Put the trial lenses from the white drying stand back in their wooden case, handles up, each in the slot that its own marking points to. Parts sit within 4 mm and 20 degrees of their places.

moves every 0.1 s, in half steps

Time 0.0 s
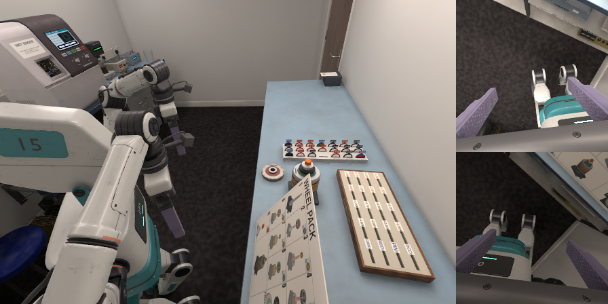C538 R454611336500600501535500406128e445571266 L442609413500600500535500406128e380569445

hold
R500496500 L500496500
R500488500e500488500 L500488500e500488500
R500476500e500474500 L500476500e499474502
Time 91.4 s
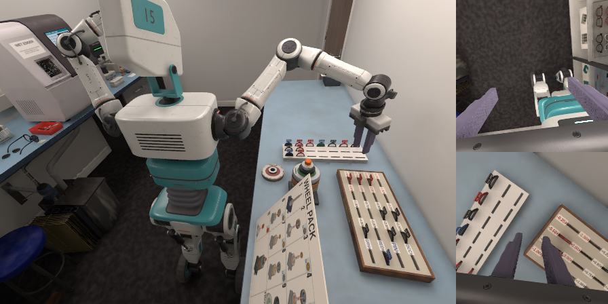C538 R619637418513599509533505406036e550550451 L414565500500600500598500480128e354526465

R514494585503444499500
R514502582504444497500e494492499
R511510579504444497500e497494496
R512514577502444496500
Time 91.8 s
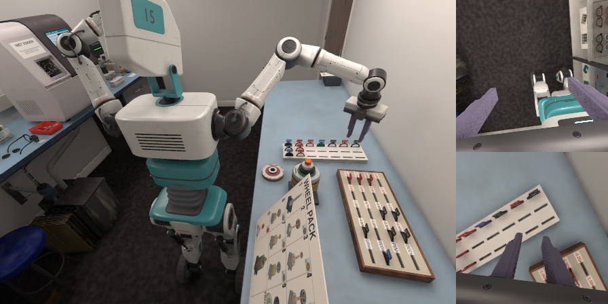C538 R622637436508598516570505429036e549549451 L414565500500600500598500480128e354526465

R513518575502444496500
R512520572500448496500
R511524565501454494500
R510532554500458496500
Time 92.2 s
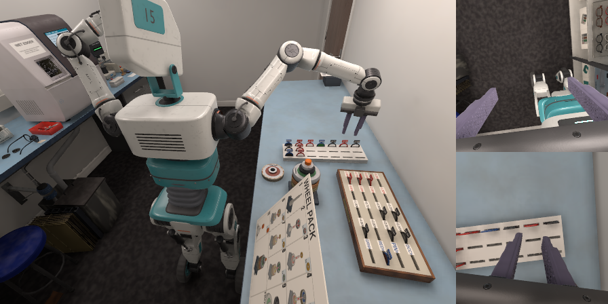C538 R624642452505598518592503461036e550552453 L414565500500600500598500480128e354526464

R508542539500462496500
R504544524500468496500
R502540510500476496500
R500524504501486498500
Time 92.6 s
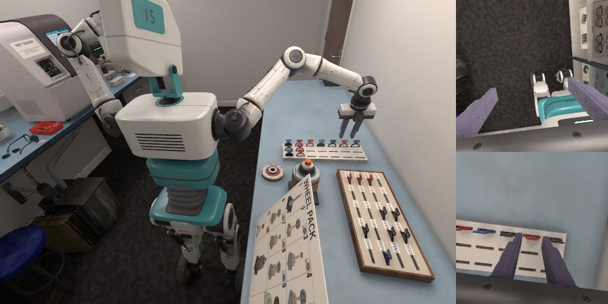C538 R625651456503598519599500483036e553557453 L414565500500600500598500480128e354526464

hold
R500500500
hold
R500502500
R501516498
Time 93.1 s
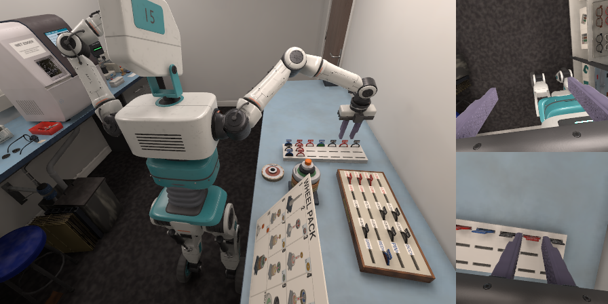C538 R625652456503598519599500484036e554558453 L414565500500600500598500480128e354526465

R501532498
R501532498e509510495
R502524501500500500464
R500512500
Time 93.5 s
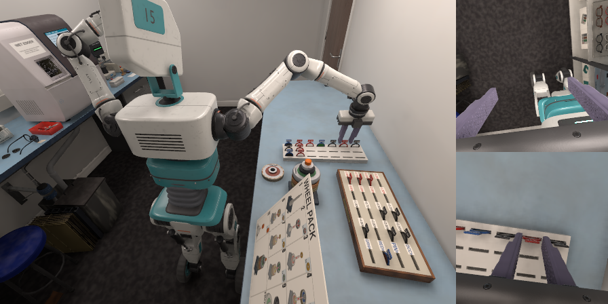C538 R625659456503598519599500483036e556560453 L414565500500600500598500480128e354526465

hold
hold
hold
hold
